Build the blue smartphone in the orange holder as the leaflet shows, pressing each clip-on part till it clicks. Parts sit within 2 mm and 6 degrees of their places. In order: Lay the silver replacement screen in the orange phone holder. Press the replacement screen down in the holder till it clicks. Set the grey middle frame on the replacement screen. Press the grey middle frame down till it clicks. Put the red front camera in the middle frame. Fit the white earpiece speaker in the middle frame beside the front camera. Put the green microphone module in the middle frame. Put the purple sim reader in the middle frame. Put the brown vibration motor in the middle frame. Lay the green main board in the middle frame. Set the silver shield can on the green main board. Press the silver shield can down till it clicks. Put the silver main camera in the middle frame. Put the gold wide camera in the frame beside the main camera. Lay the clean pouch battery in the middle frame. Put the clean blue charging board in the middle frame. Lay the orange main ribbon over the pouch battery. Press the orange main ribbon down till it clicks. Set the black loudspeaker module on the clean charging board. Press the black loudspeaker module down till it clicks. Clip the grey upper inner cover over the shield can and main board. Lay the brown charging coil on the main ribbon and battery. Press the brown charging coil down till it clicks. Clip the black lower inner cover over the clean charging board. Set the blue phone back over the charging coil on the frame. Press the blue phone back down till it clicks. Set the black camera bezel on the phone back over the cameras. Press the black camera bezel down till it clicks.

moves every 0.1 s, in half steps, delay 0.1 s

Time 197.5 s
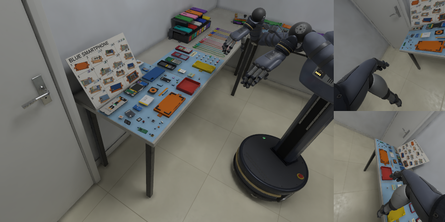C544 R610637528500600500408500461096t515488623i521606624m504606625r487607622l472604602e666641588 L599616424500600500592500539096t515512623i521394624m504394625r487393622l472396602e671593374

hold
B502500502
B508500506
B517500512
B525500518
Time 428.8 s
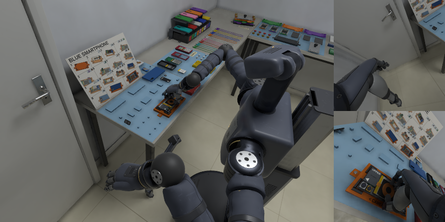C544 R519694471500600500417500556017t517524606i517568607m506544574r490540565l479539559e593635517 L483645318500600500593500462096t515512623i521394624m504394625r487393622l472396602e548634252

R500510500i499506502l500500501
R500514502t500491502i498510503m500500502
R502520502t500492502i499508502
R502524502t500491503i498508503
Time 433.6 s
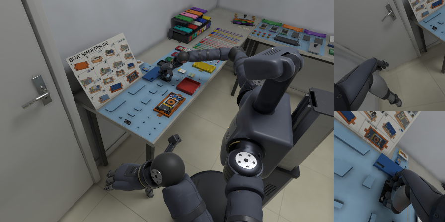C544 R510696532500600500419500558007t518531607i518563608m506543575r490540567l479539560e610638519 L483645319500600500593500462096t515512623i521394624m504394625r487393622l472396602e547636253

R500508500i500495500
R500504500t500502500i501494500
Ri501494500
Rt500497500i501495500
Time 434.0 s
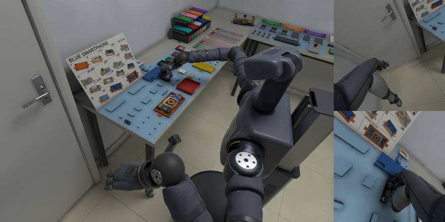C544 R510698532501600500419500559000t517535607i519556608m506543574r490540567l479539560e610638519 L483645319500600500593500462096t515512623i521394624m504394625r487393622l472396602e547636253

Rt500499499i500499499r500500499l500500499
Rt500503498i500497498m500500497r500500497l500500498
Rl501500497
Rm500500497r500500497
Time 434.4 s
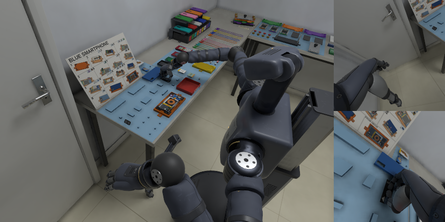C544 R510698532501600500419501559000t517536606i519552607m506543573r490540565l478539559e610638519 L483645319500600500593500462096t515512623i521394624m504394625r487393622l472396602e547636253

R500498500t500503499m500500497r500500497l501501497
R500494500i500497499m500500497r500500497
R500486500m500500497r500500497l500500498
R502480498t501504499m500500497l500501498
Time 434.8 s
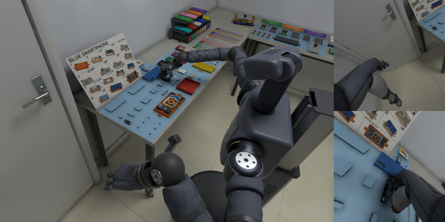C544 R510697532501600500419501559000t517536606i519552608m506544569r490540561l479540555e610638519 L483645319500600500593500462096t515512623i521394624m504394625r487393622l472396602e547636253

R505474483
R511470464498500502500i501497498m500501498r500501498
R522476432
R532488402498500500500
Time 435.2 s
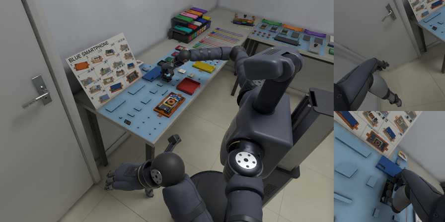C544 R512691526500600500419500559000t518536607i519552608m506544566r490541559l479541554e612637519 L483645319500600500593500462096t515512623i521394624m504394625r487393622l472396602e547636253

R538494379498502500500t500504498i500496498m500500499r499501499l500500499e518496499
R541500368496502503500e508492499
R539502375
R534506390496502501500
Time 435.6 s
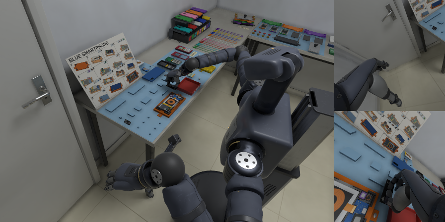C544 R520690500498600498420499560000t517536607i519552608m506545565r490541558l478541553e616636519 L483645318500600500593500462096t515512623i521394624m504394625r487393622l472396602e547636253

R524508419
R514510449
R507508477
hold
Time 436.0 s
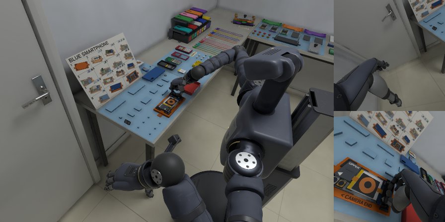C544 R525692484497600497420500560000t517536607i519552608m506544565r490541558l478541553e612636519 L483645319500600500593500462096t515512623i521394624m504394625r487393622l472396602e547636253

R502502500
hold
hold
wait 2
R498502502495500495500
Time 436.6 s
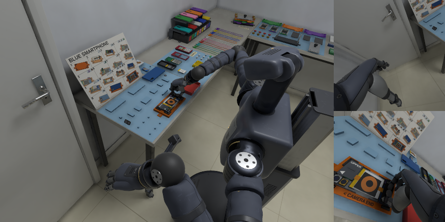C544 R525692484498600497420500560000t517536607i519552608m506544565r490541558l478541553e612636519 L483645319500600500593500462096t515512623i521394624m504394625r487393622l472396602e547636253

R498502502493502491500
R498502500
R500504500498500498500
hold
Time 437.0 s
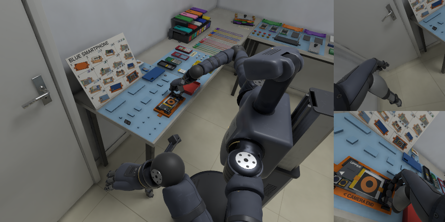C544 R525693484502600493421506561000t517536607i519552608m506544565r490541558l478541553e610636519 L483645319500600500593500462096t515512623i521394624m504394625r487393622l472396602e547636253

R500502500
R500504500
hold
R502506500
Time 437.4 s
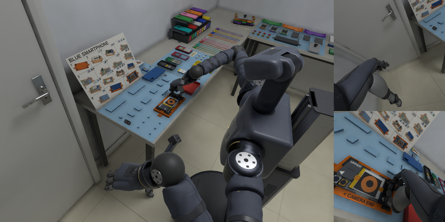C544 R525693484502600493421506561000t517536607i519552608m506544565r490541558l478541553e611636519 L483645319500600500593500462096t515512623i521394624m504394625r487393622l472396602e547636253

R500510500
R500514500
R502518500
R502522500
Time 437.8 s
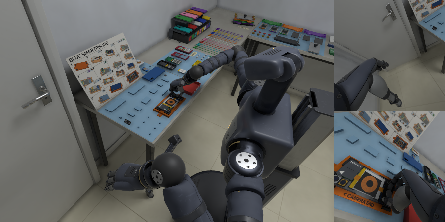C544 R525694484501600493421505561000t517535606i519551607m506544565r490541558l478541553e611637519 L483644318500600500593500462096t515512623i521394624m504394625r487393622l472396602e547636253

R502526500
R502530500
R502532500
R502532500
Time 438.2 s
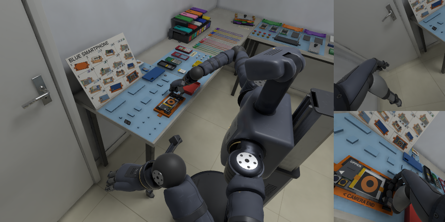C544 R525694484500600493421504561000t517535605i519552606m506544565r490541558l478541553e611637519 L484644318500600500593500462096t515512623i521394624m504394625r487393622l472396602e547636253

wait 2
R502530500
R502520500
R502510500
R502504500
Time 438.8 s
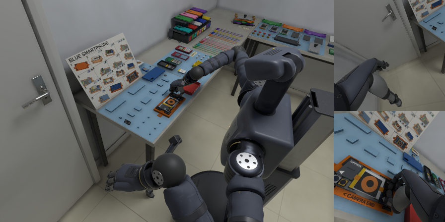C544 R525694484501600493421505561000t517535605i519552606m506544565r490541558l478541553e611637519 L483645318500600500593500462096t515512623i521394624m504394625r487393622l472396602e547636253

R502498500
hold
hold
R500500500t501503498i501497498
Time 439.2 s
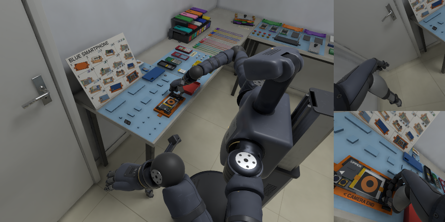C544 R525694484502600493421506561000t517536607i519552608m506544565r490541558l478541553e611637519 L483645318500600500593500462096t515512623i521394624m504394625r487393622l472396602e547636253

Rt500501499i500499499
R500498500t500499500i500501500
R500494500t500498500i500502500
R500490500t500496500i500504500
R500488500t500496500i499508500m500499503r500500502l500500502
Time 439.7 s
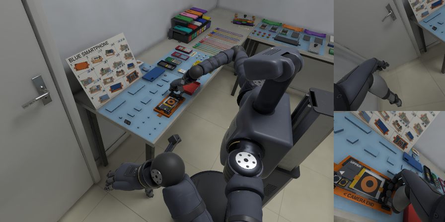C544 R525693484502600493421506561000t517535607i519553607m506544565r490541558l478541553e611637519 L483645319500600500593500462096t515512623i521394624m504394625r487393622l472396602e547636253

R500486500t500499500m500500506r501498503
R500486500m500500506r500499506l501498503
R500490500m500500505l501498503
R500494500l501499503
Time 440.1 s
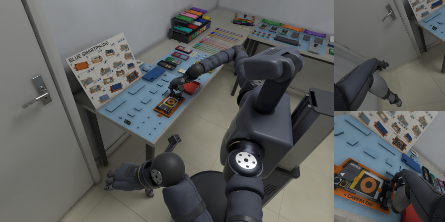C544 R525690484502600493421506561004t517533607i518560607m506544571r490540563l479539555e611636519 L483645319500600500593500462096t515512623i521394624m504394625r487393622l472396602e547636253

Rm500500502r500500502
Rm500500502r500500502l500500502
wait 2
R500496500t500492500i499509500l500500501
R498490502t499484501i498517500
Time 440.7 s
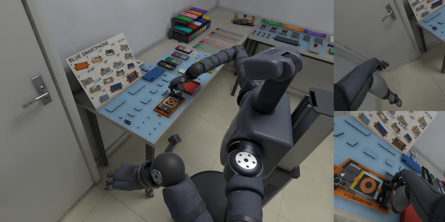C544 R525690484502600493421506561004t517533606i518561608m506543574r490540566l479539559e611636519 L483645319500600500593500462096t515512623i521394624m504394625r487393622l472396602e547636253

R494484511t497481508i497523511
R488482524t498480515i498524518
R474486544502498500500t500478515i499519514e502490500
R462492567502496502500t502484509i500511506e502492500
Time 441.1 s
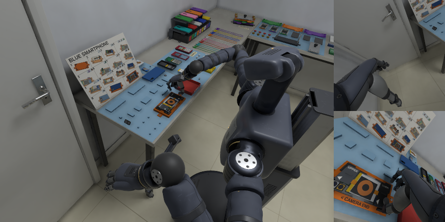C544 R524687487502600493421506561037t515513615i515586620m506544574r490540566l478539560e611635519 L483645318500600500593500462096t515512623i521394624m504394625r487393622l472396602e547636253

R449496589502496502500t500491503i500505501
R439500606504496501500t499496500
R433502617504496501500t499498500
R432502622504494501500
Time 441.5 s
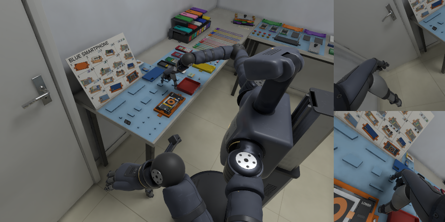C544 R513686505502600495419504558060t515496624i515598626m506544574r490540566l478539560e609634519 L483644319500600500593500462096t515512623i521394624m504394625r487393622l472396602e547636253

R433500619505494503500e453498497
R436500611507496503500e446494494
R444506596
R453512578504498501500
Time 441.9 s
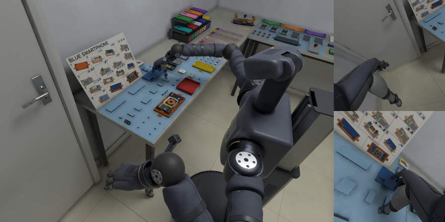C544 R498686531501600498417502555061t515495624i515598626m506544574r490540566l478539560e599634518 L483644319500600500593500462096t515512623i521394624m504394625r487393622l472396602e547635253

R468518553
R481518531503498504500
R492514513
R499510504
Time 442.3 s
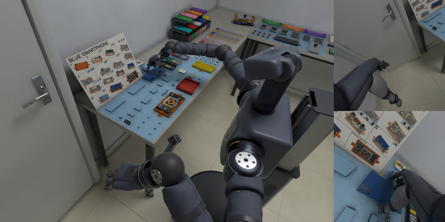C544 R490689544500600499416501554061t515495624i515598626m506544574r490540566l478539560e590636516 L483645319500600500593500462096t515512623i521394624m504394625r487393622l472396602e547636253

hold
hold
hold
R500500500
hold
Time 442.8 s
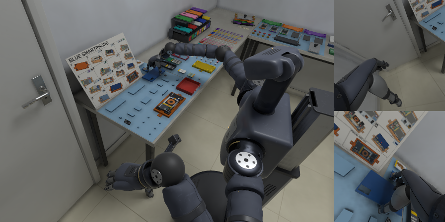C544 R490690544500600500416500554061t515495624i515598626m506544574r490540566l478539560e590636516 L483645319500600500593500462096t515512623i521394624m504394625r487393622l472396602e547636253

hold
R500510500
R500520500
R500520500
R500514500
hold
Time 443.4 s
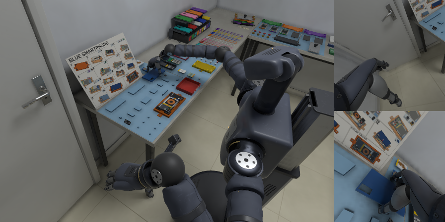C544 R490693544500600500416500554061t515495624i515598626m506544574r490540566l478539560e590638516 L483645319500600500593500462096t515512623i521394624m504394625r487393622l472396602e547636253

R500502500
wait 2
Rt500505500i500496500
Rt500506500
Ri500496500
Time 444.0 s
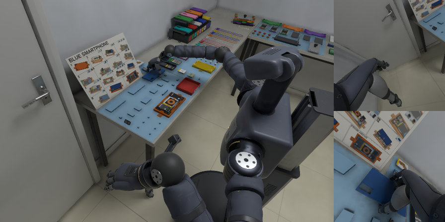C544 R490695544500600500416500554057t515498624i515596626m506544574r490540566l478539560e590638516 L483645319500600500593500462096t515512623i521394624m504394625r487393622l472396602e547636253

Rt500505500i500496500
Rt500506496i500496499
Rt500505498i500499500
Rt500506501i501495501m500500499r500500499l501500499
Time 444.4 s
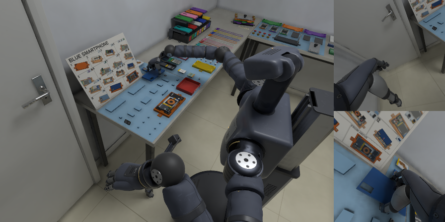C544 R490695544500600500416500554051t515503623i515594625m506544574r490540566l478539560e590638516 L483645319500600500593500462096t515512623i521394624m504394625r487393622l472396602e547636253

Rt500508503i501489502m500500497r500500497l501500497
Rt500510502i500486501
Rt500513501i500487501m500500497r500500497l501501497
Rm500500497r500500497l501501497
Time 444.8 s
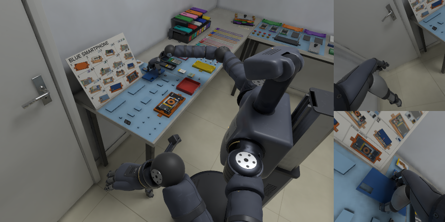C544 R490694544500600500416500554050t515503624i515592626m506544572r490540563l479539557e590638516 L483645319500600500593500462096t515512623i521394624m504394625r487393622l472396602e547636253

Rm500500497
Rt501513500m500500497r500500497l500500498
hold
Rm500500497r500501497l500500498
hold
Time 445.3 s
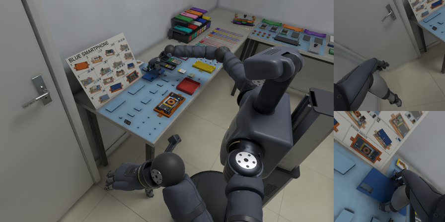C544 R490694544500600500416500554050t515503624i515592626m506544567r490540559l479540553e590638516 L483645319500600500593500462096t515512623i521394624m504394625r487393622l472396602e547636253

Rm500500497r500501498l500501498
R500496500
R500494500
R500486500m500501498r500501499l500501499
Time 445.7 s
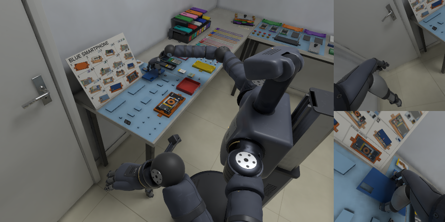C544 R490694544500600500416500554050t515503624i515592626m506544564r490541557l478541551e590638516 L483645319500600500593500462096t515512623i521394624m504394625r487393622l472396602e547636253

R502478498
R504470489
R509466478r499501499
R516472457e525482504
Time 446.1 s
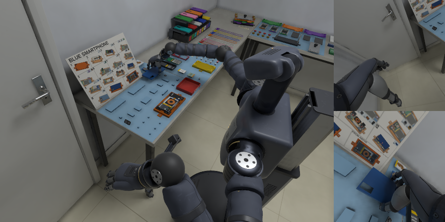C544 R491689543500600500416500554050t515503624i515592626m506545563r490542556l478541551e590637517 L483645319500600500593500462096t515512623i521394624m504394625r487393622l472396602e547636253

R522486434e531484505
R531494412500500498500
R537498395
R543500382
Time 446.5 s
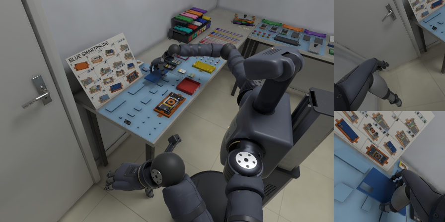C544 R496686527500600500416500554050t515503624i515592626m506545563r490543556l478541551e597634518 L483645319500600500593500462096t515512623i521394624m504394625r487393622l472396602e547635253

R545500372
R546500367e510494500
R546500367e496492499
R544500376e486490498
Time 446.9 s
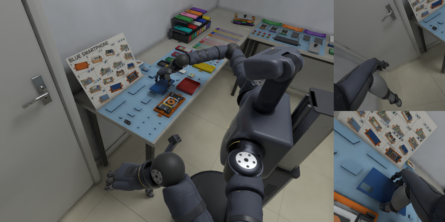C544 R507686499500600500416500554050t515503624i515592626m506545563r490543556l478541551e602633519 L483645319500600500593500462096t515512623i521394624m504394625r487393622l472396602e547636253

R539500387
R532502404
R527506423
R518508449
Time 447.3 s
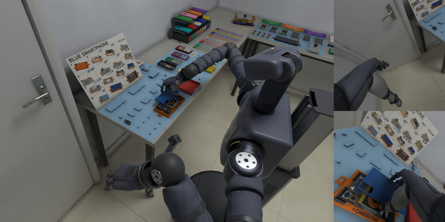C544 R515686476500600500416500554050t515503624i515592626m506545563r490543556l478541551e597632518 L483645318500600500593500462096t515512623i521394624m504394625r487393622l472396602e547636253

R510508470
R504506485
R501504496
hold
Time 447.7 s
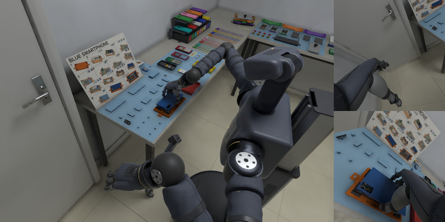C544 R517688470500600500416500554050t515503624i515592626m506545563r490543556l478541551e593632517 L483645319500600500593500462096t515512623i521394624m504394625r487393622l472396602e547636253

hold
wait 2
R500502500
hold
R500500500
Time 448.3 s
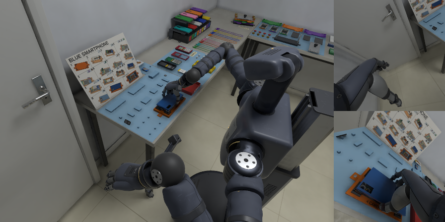C544 R517688470500600500416500554050t515503624i515592626m506545563r490543556l478541551e593632517 L483645319500600500593500462096t515512623i521394624m504394625r487393622l472396602e547636253

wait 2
R502502500502500500500
R504504497
R502508498
R500512500
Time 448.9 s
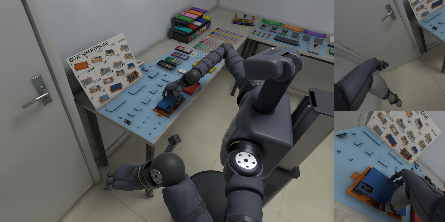C544 R517689470501600501416500554050t515503624i515592626m506545563r490543556l478541551e593632517 L483645319500600500593500462096t515512623i521394624m504394625r487393622l472396602e547636253

R500512500
R500508500
R500506500
R500504500
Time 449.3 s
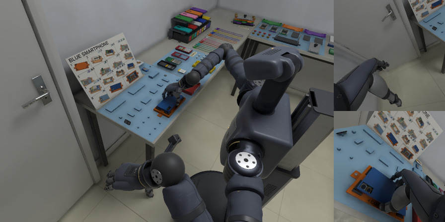C544 R517691470500600501416500554050t515503624i515592626m506545563r490543556l478541551e592633517 L483645319500600500593500462096t515512623i521394624m504394625r487393622l472396602e547636253

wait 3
R502502500
R502502500500498500500
hold
hold
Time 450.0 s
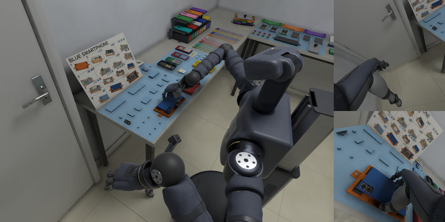C544 R518691470500600501415500553050t515503624i515593626m506545563r490543556l478541551e592634517 L483645319500600500593500462096t515512623i521394624m504394625r487393622l472396602e547636253

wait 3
R500500500t500506500i500494500
Rt500499500i500499500
R500498500t500498500i500501500
R500494500t500497500i500503500
R500492500t500497500i500503500
R500490500
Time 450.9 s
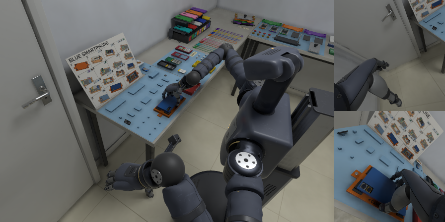C544 R518691470500600501415500553054t515501624i515595625m506545563r490543556l478541551e593634517 L483645319500600500593500462096t515512623i521394624m504394625r487393622l472396602e547636253

R500488500t500497500i500500501m500499505r500500503l500499503
R500488500i500499500m500499506r500499504
R500490500i500499500m500501507r500498507l501498506
Rm500500506r500499504l501499503
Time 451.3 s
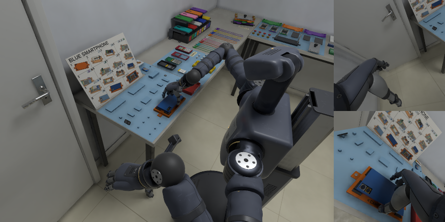C544 R518689470500600501415500553058t515497624i515597626m506544567r490542558l478541553e593633517 L483645319500600500593500462096t515512623i521394624m504394625r487393622l472396602e547636253

R500498500m500500505r500500504
Ri500501500r500500502l500500502
Rm500500502r500500502
Rr500500502
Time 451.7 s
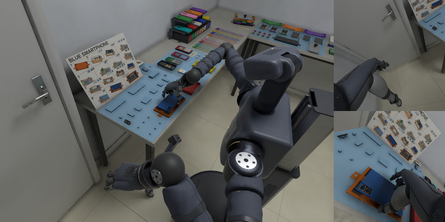C544 R518688470500600501415500553059t515497624i515597625m506544573r490541564l478539557e593633517 L483645319500600500593500462096t515512623i521394624m504394625r487393622l472396602e547636253

Rt499505500i500496500r500499502l501500502
Rt500509498i500489494
Rt500512491i500489492
Rt501513484i501488483
R500500502t500510485i501491487
